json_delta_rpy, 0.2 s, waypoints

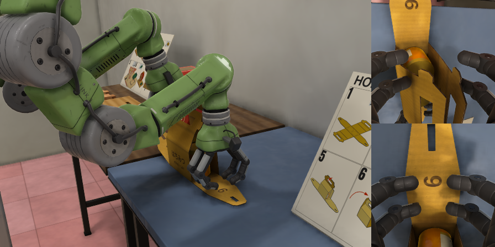R 385 -105 14, 0 0 -100, -100 9 0, 30, tips 18 -23 130, 18 23 131, -18 23 130, -18 -23 131. L 410 106 128, 32 -1 -95, 94 -9 32, 54, tips 19 34 135, 18 -35 135, -18 -35 135, -18 35 134. Base. Camera -110 -845 439, 47 83 -29, 86 -51 -8

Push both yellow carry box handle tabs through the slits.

{"right": {"position": {"x": 0.0, "y": 0.0, "z": -18.0}, "rotation": {"roll": 0.0, "pitch": -0.1, "yaw": 0.0}, "thumb": {"thumb_x": 0.0, "thumb_y": 0.1, "thumb_z": 0.0}, "index": {"index_x": 0.0, "index_y": 0.1, "index_z": -0.2}, "middle": {"middle_x": 0.0, "middle_y": 0.3, "middle_z": 0.1}, "ring": {"ring_x": 0.0, "ring_y": -0.2, "ring_z": -0.4}}, "left": {"position": {"x": -0.7, "y": -8.9, "z": 2.0}, "rotation": {"roll": 4.8, "pitch": -0.5, "yaw": -1.1}, "thumb": {"thumb_x": 0.0, "thumb_y": 0.1, "thumb_z": 0.0}, "index": {"index_x": 0.0, "index_y": 0.1, "index_z": 0.1}, "middle": {"middle_x": 0.0, "middle_y": -0.4, "middle_z": -0.7}, "ring": {"ring_x": 0.0, "ring_y": -0.8, "ring_z": 0.0}}, "base": {"forward": 0.6, "left": 0.5, "turn_left": 0.0}}
